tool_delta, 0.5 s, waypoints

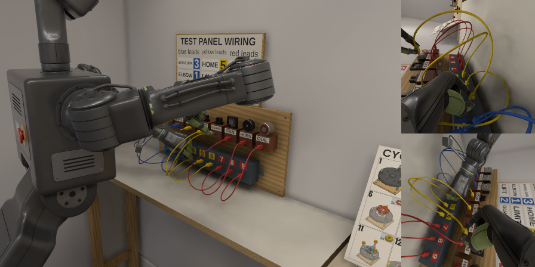R 22 289 1073, 65 70 29, -41 0 91, 5, tips 16 32 124, 16 59 125, 7 45 63, -10 43 56, -22 42 51. L -42 439 1221, 51 71 48, -72 5 69, 4, tips 15 -34 124, 16 -60 126, 6 -45 63, -10 -43 56, -22 -42 51. Base. Camera 509, 0 27 96, 100 -1 0

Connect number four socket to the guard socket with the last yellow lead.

R500500500500500500495t501506499i501494498m500500501r500499501l500500500 L496500504500500502496t501488496i502513495m500501501r500501500l501501501 B500500500
